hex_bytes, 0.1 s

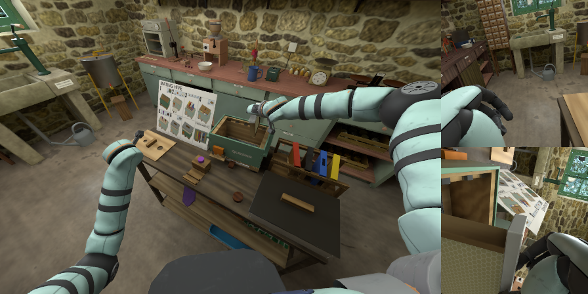R 165 383 612, 34 58 74, -91 0 42, 11, tips 10 24 104, 15 57 105, 5 38 53. L -355 432 384, -1 82 57, 99 7 -8, 23, tips 14 -14 91, 14 -64 91, 5 -36 62. Base. Head -6 45. Camera 1567, 0 71 71, 100 0 0

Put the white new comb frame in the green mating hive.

8038617FA800800800FFF8008008008008008008008008007FD7F9801800800800B52800800800800800800800800800800800800800800
